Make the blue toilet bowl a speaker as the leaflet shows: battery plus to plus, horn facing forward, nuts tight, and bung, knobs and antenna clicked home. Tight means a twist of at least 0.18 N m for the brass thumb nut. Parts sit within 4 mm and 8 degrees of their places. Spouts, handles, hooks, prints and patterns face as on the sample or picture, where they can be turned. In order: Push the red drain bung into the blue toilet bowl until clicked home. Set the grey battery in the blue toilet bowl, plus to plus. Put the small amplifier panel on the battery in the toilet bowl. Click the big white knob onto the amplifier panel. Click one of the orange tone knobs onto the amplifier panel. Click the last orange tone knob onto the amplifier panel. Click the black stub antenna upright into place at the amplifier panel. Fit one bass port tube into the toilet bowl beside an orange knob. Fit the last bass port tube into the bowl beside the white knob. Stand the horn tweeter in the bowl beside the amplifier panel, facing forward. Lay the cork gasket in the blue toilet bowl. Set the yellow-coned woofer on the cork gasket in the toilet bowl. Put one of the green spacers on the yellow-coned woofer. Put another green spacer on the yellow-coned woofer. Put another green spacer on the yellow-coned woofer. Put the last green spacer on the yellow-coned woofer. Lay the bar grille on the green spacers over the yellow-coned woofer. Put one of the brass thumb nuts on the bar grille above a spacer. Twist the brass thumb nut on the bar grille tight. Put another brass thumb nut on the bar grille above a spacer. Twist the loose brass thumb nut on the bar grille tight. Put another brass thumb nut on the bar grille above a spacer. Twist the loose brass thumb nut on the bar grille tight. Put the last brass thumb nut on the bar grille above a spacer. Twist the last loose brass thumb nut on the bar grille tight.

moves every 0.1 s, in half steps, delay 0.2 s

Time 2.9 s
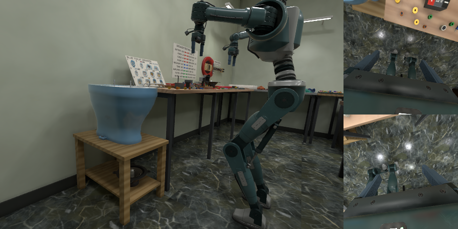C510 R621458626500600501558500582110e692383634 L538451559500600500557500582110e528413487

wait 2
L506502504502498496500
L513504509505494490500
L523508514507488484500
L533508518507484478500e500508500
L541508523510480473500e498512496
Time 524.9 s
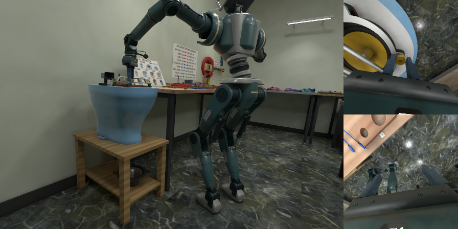C510 R618458655501600500586499551110e686435644 L437501505499600500508500400034e491411466

L500500502500388500500
L500500502500388500500e500502500
L500500500500390500500
L500500500500388500500
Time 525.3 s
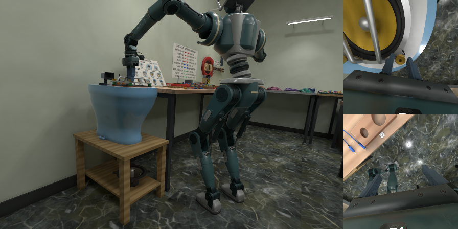C510 R618458655501600500586499551110e686435644 L438501505500600500579500439033e491411467

L500500500500388500500
L500500500500388500500
L500500500500390500500e500500500
L500500500500388500500
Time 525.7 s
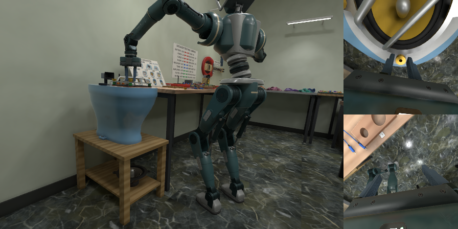C510 R618458655501600500586499551110e686435644 L438501505500600500599500517033e491410467

L502500500500388500500
L500500500500388500500
L500500500500388500500
L500500500500388500500e498500502
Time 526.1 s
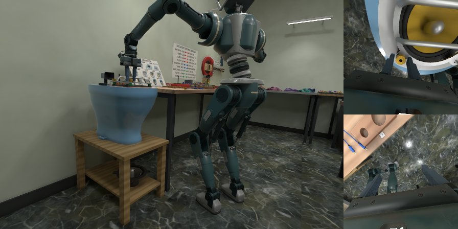C510 R618458655501600500586499551110e686435644 L438501505499600500554500584033e491409467

L500500500500388500500
L500500500500388500500
L500500500500390500500
L500500502500390500500e500500500
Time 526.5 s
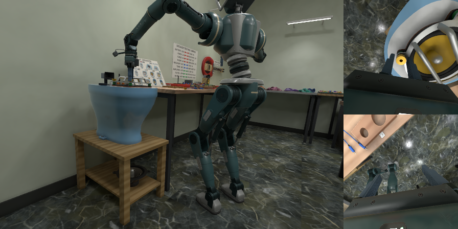C510 R618458655501600500586499551110e686435644 L438501505500600500465500594033e490408468

L500500500500388500500
L500500500500388500500
L500500500500388500500
L500500500500388500500
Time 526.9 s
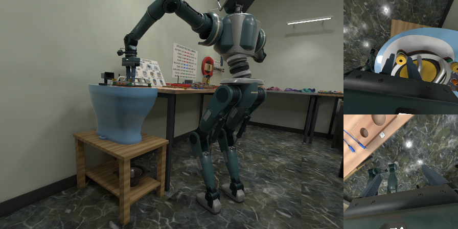C510 R618458655501600500586499551110e686435644 L438501505500600500412500547033e490408468

L500500500500390500500
L500500500500396500500e500500500
L500500500500434500500
L500500500500484500467
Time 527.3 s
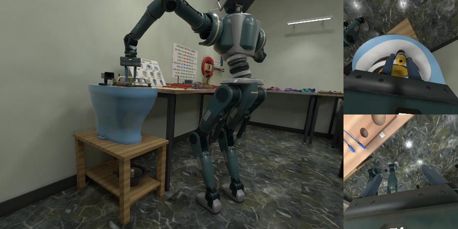C510 R618458655501600500586499551110e686435644 L438501505500600500405500468033e490407469

L500500500500542500500
L500500500500588500500
L502500500500608500500
L502500500500612500500
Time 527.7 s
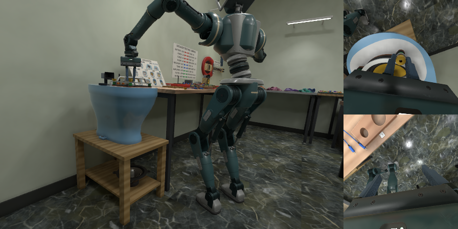C510 R618458655501600500586499551110e686435644 L437501505500600500400500490025e490407469

L502500500500612500500e502508496
L502500500500612500500
L502500500500612500500
L502500500500612500500
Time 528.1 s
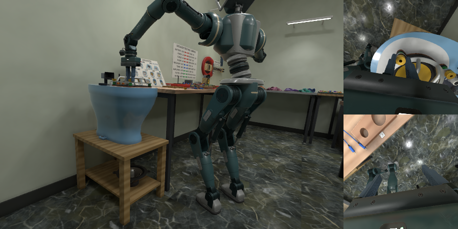C510 R618458655501600500586499551110e686435644 L437501505500600500433500574025e490408468

L502500500500612498500
L502500500500612498500e502508496
L502500500500612498500
L502500500500610498500
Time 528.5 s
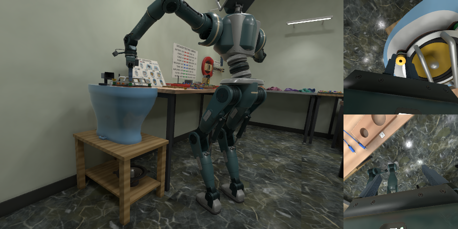C510 R618458655501600500586499551110e686435644 L437501505499600500499500600025e490409468

L502500498500612498500
L502500498500612498500
L502500498500612498500e502508496
L502500498500612498500
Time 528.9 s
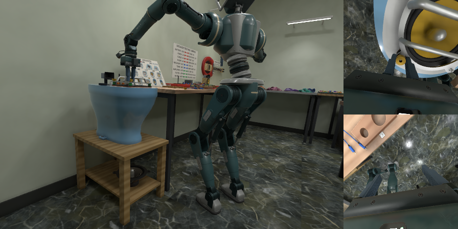C510 R618458655501600500586499551110e686435644 L437501506499600500573501568025e490409468

L502500498500612498500
L502500498500612498500
L502500498500610498500
L500500498500610498500e502510496
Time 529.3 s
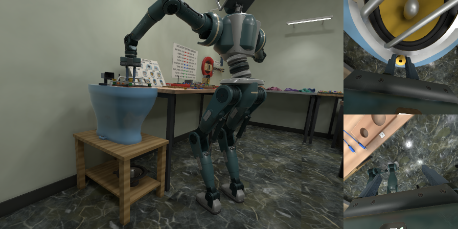C510 R618458655501600500586499551110e686435644 L437501506499600500600501491025e491410467

L500500498500612498500
L500500498500612498500
L500500498498612500500
L500500498498612500500
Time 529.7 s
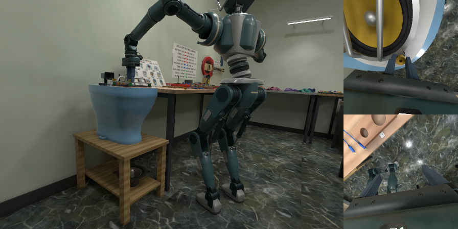C510 R618458655501600500586499551110e686435644 L438501505500600501561501421025e491411467

L500500498500612500500
L500500498500604500500e500510498
L500500500500566500500
hold
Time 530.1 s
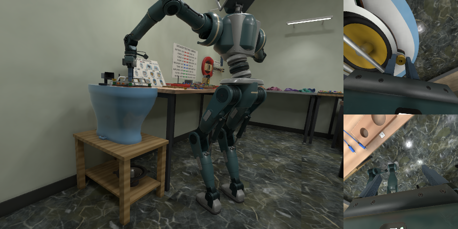C510 R618458655501600500586499551110e686435644 L438501505500600500479500402025e491412466

L500500500500504500500
hold
hold
L500500500500454500510
L500500500498410500508
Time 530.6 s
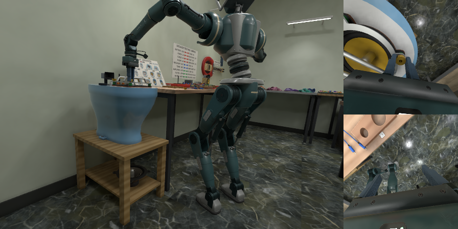C510 R618458655501600500586499551110e686435644 L438501505500600500475500403025e491412466

L500500500498394500500
L500500500500392500500
L500500500500392500500
L500500500500392500500e500502500
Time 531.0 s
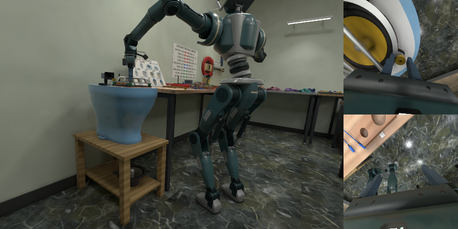C510 R618458655501600500586499551110e686435644 L438501505500600500536500407033e491411467

L500500502500392500500
L500500500500392500500
L500500500500392500500
L500500500498390500500
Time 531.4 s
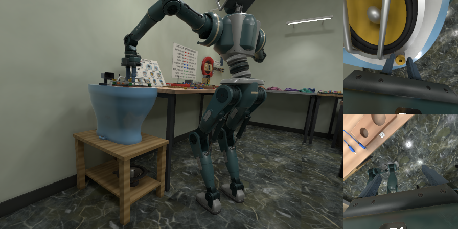C510 R618458655501600500586499551110e686435644 L438501505500600500596500471033e491410467

L500500500498390500500e500500500
L500500500500392500500
L500500500500392500500
L500500500500392500500
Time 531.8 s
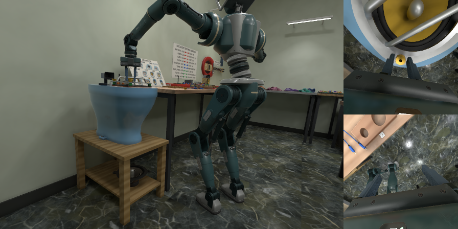C510 R618458655501600500586499551110e686435644 L438501505500600500591500540033e491410467

L500500500500392500500
L500500500500392500500e500500500
L500500500498392500500
L500500500498392500500
